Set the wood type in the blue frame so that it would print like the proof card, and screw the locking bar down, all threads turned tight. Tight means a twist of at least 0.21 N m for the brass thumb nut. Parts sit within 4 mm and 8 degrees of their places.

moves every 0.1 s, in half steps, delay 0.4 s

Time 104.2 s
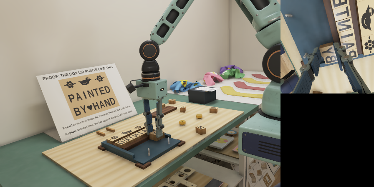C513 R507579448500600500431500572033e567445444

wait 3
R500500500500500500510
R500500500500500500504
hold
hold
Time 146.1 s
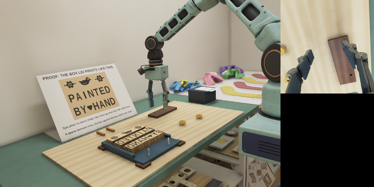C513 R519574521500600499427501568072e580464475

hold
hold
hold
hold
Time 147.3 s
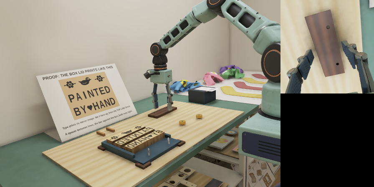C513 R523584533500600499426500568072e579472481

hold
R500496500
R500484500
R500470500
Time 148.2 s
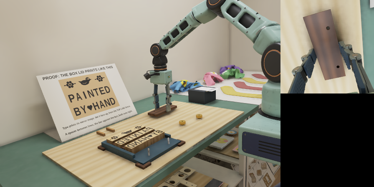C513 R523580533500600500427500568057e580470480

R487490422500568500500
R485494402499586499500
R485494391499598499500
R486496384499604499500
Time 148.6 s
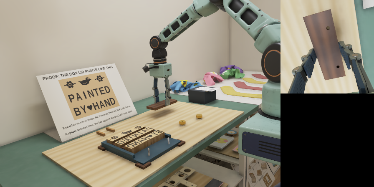C513 R522574530500600500433500575057e580465476

R483496381497606500500
R483498384497604500500
R483498384497606500500
R483498384500604500500e486472432
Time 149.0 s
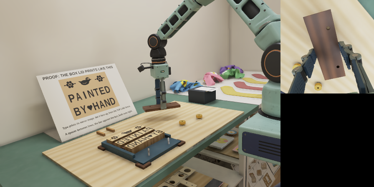C513 R519572510500600500489500599057e575454463

R485500385500604500500
R485502383497606500500
R483502384497606500500
R483502384497606500500
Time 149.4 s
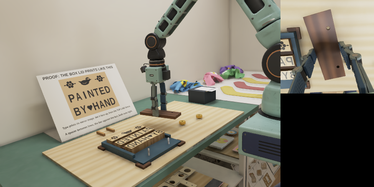C513 R515572481500600500571500570057e569443442

R485502385499602501500
R487504397500592500500
R489504412499580499500
R490504439497558500500
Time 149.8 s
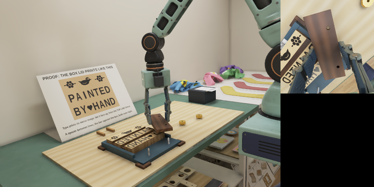C513 R511572456500600500600500498057e567439428

R494504460499536501500
R497502480499518501500
hold
hold
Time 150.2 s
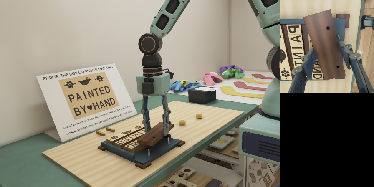C513 R508573435501600500578500438057e565438418

hold
hold
R499504501
R496508501
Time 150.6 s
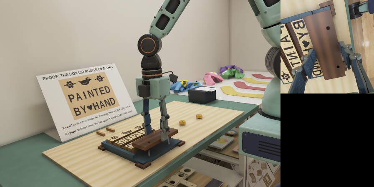C513 R508573431500600500570500429057e565438417

R496510501
R497508500
R500506500
R500504500
R500506500
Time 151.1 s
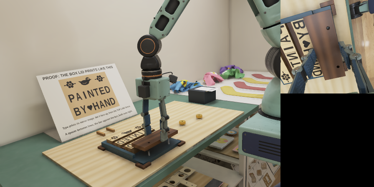C513 R507574432500600500570500429057e563439418

R500508500
R500508500
hold
hold
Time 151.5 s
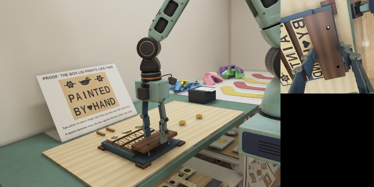C513 R507576432500600500570500429057e562440418

R500500500500500500500
hold
hold
hold
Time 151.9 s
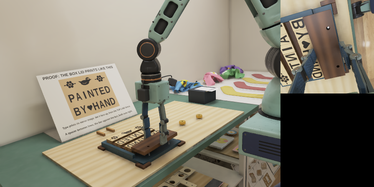C513 R507577432500600500570500429057e562440418

hold
R500500500500500500510
R500500500500500500509
hold
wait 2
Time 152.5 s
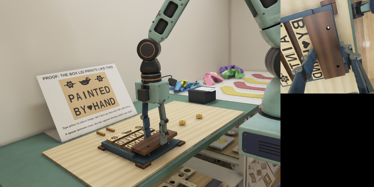C513 R507577432500600500570500429057e562440418

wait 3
R500494500
R503486503500498500500
R507486513500490500500
R514490525499480499475
R527494547499462499500
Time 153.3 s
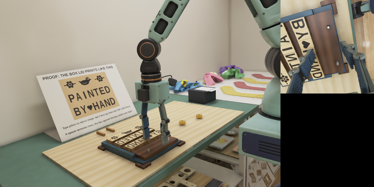C513 R507577432500600500570500429066e562440418

R538496569500442500500
R549498589500428500500
R555500598500420500500
R559502602500414500500
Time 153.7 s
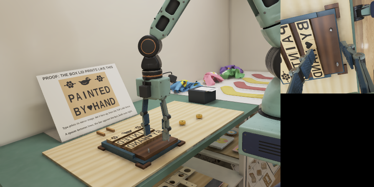C513 R508574434500600500576500435066e564439419

R561502603501412499500
R558504603501414499500
R556506602501414499500
R551508591501424499500
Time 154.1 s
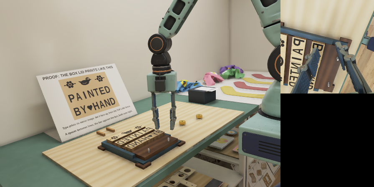C513 R518573452500600499598500480041e570438426

R544508578503434500500
R532506555503452500500
R520504534501470499500
R508502517501484499500
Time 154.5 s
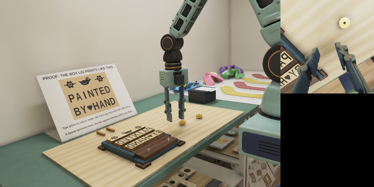C513 R533574477500600499587501549041e577440440

hold
hold
hold
hold
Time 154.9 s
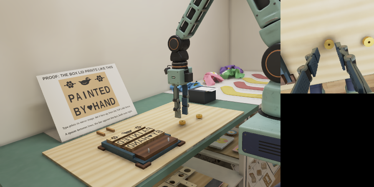C513 R539576487500600499568500573041e579441444

R501524499
R501544499500502500500
R500544500
R500530500500500500480
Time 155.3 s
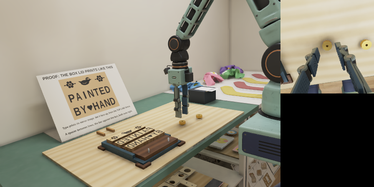C513 R539576488500600500566500575041e579441444

R501516499
hold
hold
hold
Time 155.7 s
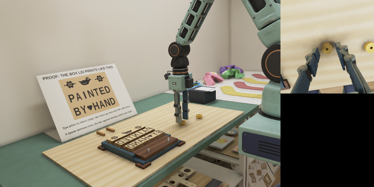C513 R539583488500600500567500574041e576444449

hold
R500496500500500500493
R499478501500500500504
R499458499500498500500
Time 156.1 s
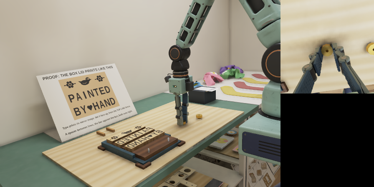C513 R539585487500600500567500575026e576445450

R499450493500490500500
R497454489500476500500
R492472480500456500500
R486488472500436500500
R484496462499420499500
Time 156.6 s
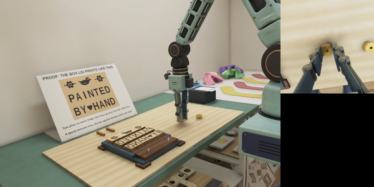C513 R539580487500600500566500575025e577443447

R482494456500408500500
R480496455500404500500
R480498455500404500500
R480498455497404500500
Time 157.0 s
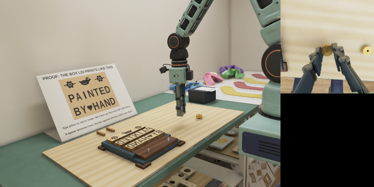C513 R537573482500600500532500595025e581439441

R482498453497402500500
R482498453500404500500e508500503
R480500452500402500500
R482500453500402500500
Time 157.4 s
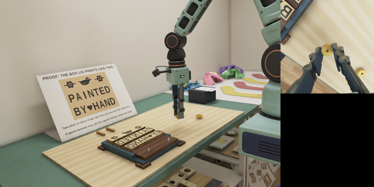C513 R533573472500600500460500592025e583438440

R480500455499404501500
R480500455499404501500
R480502455500404500500
R482502453500402500500
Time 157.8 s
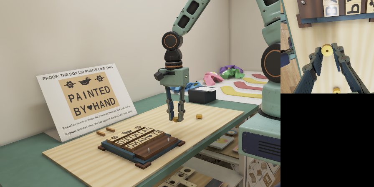C513 R529572463500600500413500550025e584438440

R482502453499404501500
R480502455499404501500
R482504456500406500500
R483504460500414500500
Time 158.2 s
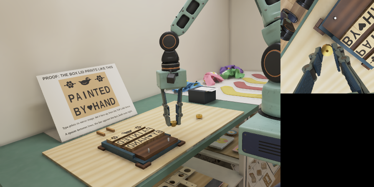C513 R525573453500600500402500478025e584439442

R484504465499428501500
R489504475499448501500
R494504483500466500500
R497502492500484500500
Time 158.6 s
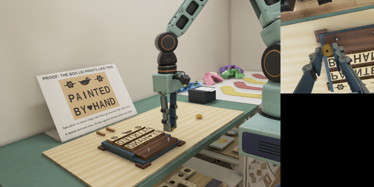C513 R520573442500600500449500414025e582442448

hold
hold
R501500501500500500500
R501504501
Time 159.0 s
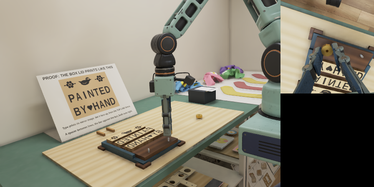C513 R518574438500600500480500402025e581444451

R500506503
R499506501
R500504500
R500504500
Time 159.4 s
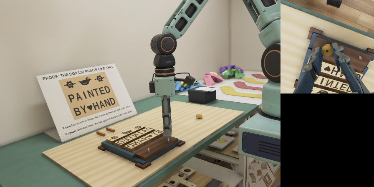C513 R518574438500600500482500402025e581444451

R500506500
R500510500
R500512500
R500512500
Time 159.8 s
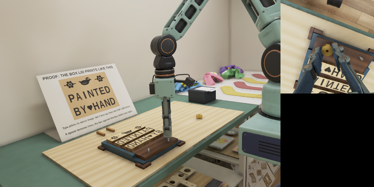C513 R518575438500600500482500402025e580445452

R500510500
hold
R500500500
hold
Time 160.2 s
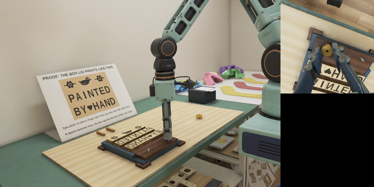C513 R518577438500600500482500402025e578446453

hold
hold
hold
hold
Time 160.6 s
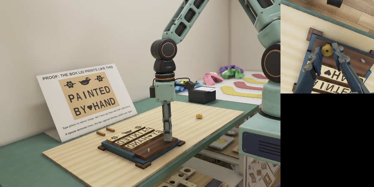C513 R518578438500600500482500402025e578446453

R500500500500546500500
R501502501500594500500
R500502500500612500500
R500502500500612500500
R500502500500612500500
R500502500500612500500
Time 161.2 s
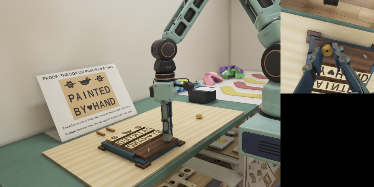C513 R518578438500600500450500413025e577444449

R500502500500612500500
R500502500499612499500
R500502500499612499500
R500502500500614500500
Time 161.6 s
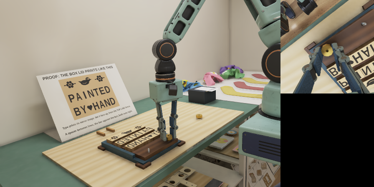C513 R518578438500600500402500480025e574441440

R500502500500612500500
R499502501500612500500
R499502501500612500500
R499502501500612500500
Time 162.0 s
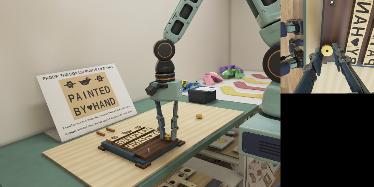C513 R518578438500600500414500552025e572439435

R499502501500612500500
R499502501500614500500
R499502501500612500500
R499502501500612500500
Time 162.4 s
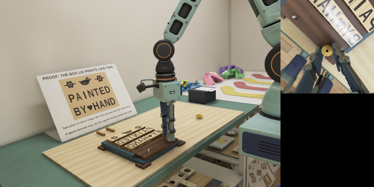C513 R518578438500600500493500600025e570438428

R499502504500612500500
R499504504500612500500
R500504503500612500500
R500504503501612501500
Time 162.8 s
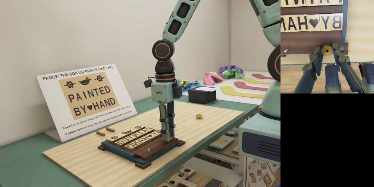C513 R518578438500600500563500578025e569438424

R500504503501614501500
R501504504500612500500
R501504504500614500500
R501504504500612500500
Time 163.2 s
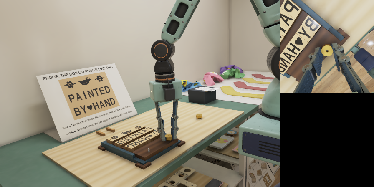C513 R518578437500600500600500494025e567438419

R501504504501614499500
R503504503501612499500
R503504503501614499500
R503504503501608499500
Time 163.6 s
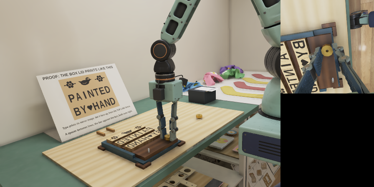C513 R518578438500600499561500421025e565438415

R503504503501590499500
R503504503501572499500e486506469
R504504501501562499500e477512452
R504504501501552499500e472516438
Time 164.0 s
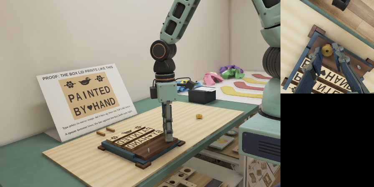C513 R518578438500600500482500402025e563438411

R503504503501528499500
R503504503501508499511
hold
hold
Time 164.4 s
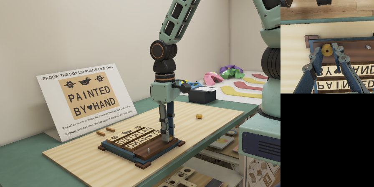C513 R518578438500600500442499419025e561439405

hold
hold
hold
R500498500500452500500e500502494
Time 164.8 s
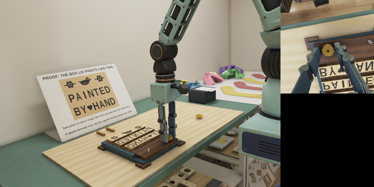C513 R518579438500600500435500424037e559441400

R500496500500404500500
R500498497500386500500
R500500500499386499500
R500500500499384499500
R500500500500386500500
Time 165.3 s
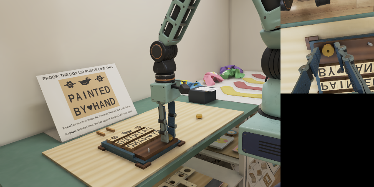C513 R518579438500600500456500410037e560441401

R500500500500386500500
R500500500500386500500
R500500500500384500500
R500500500500386500500
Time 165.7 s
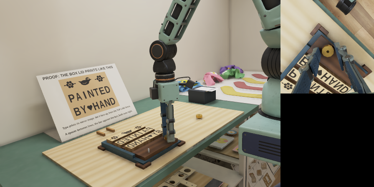C513 R518578438500600500540500408037e562439407

R500500500500386500500
R500500500500388500500
R500500500500384500500
R500500500499386499500
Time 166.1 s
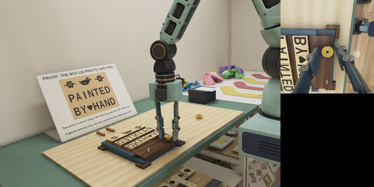C513 R518579438500600500596500471037e564438412

R500500500499388499500
R500500500500386500500
R500500500500386500500
R500500500500386500500
